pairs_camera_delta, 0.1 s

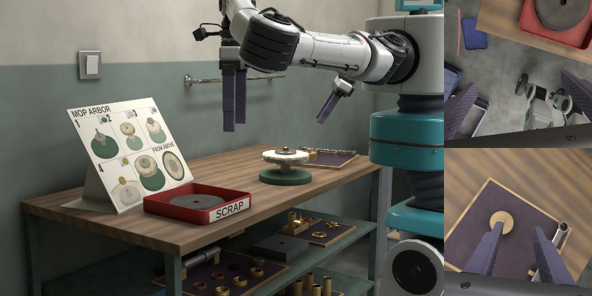R 369 -110 2045, -49 82 29, 9 -28 95, 45. L 30 -58 1225, 0 98 17, 21 -17 96, 128. Base. Camera 1227, -1 -99 -17

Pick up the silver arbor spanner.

R: position x=+28 y=-1 z=+54 rotation rx=-1.9 ry=+11.3 rz=+8.1 | L: position x=+0 y=+0 z=+0 rotation rx=-0.1 ry=+0.0 rz=+0.0 | base forward=+0 left=+0 turn_left=+0.0
